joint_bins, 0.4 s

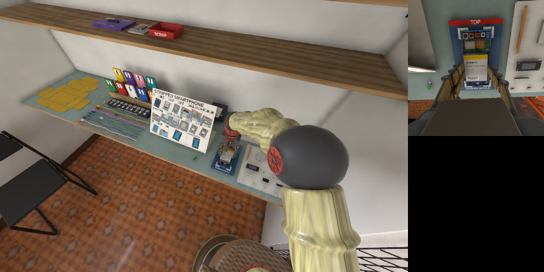R joints -37 14 35 84 0 46 29, 498 352 857, 1 0 -100, 15 -99 0, 61. Torso joints 130. Camera 40 235 1613, 52 31 -79, 52 -86 0

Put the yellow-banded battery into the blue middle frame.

128 129 129 128 128 127 128 112 128
